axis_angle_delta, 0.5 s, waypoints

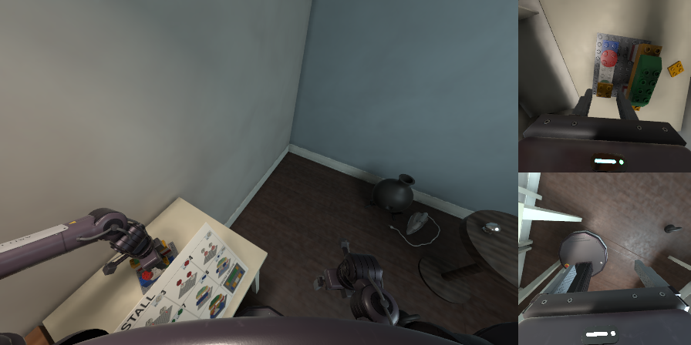R 242 -250 118, 0 0 -100, 0 -100 0, 110. L 336 360 101, 0 -1 -100, 77 64 0, 45. Base. Camera 132 1 807, 67 -1 -75, -2 -100 0

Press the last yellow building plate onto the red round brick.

right position: 0.0 0.0 0.0; rotation: 0.86 -0.50 -0.08 0.1
left position: 2.5 3.1 4.8; rotation: -0.04 -0.08 1.00 35.2
base: 0.0 0.0 0.0
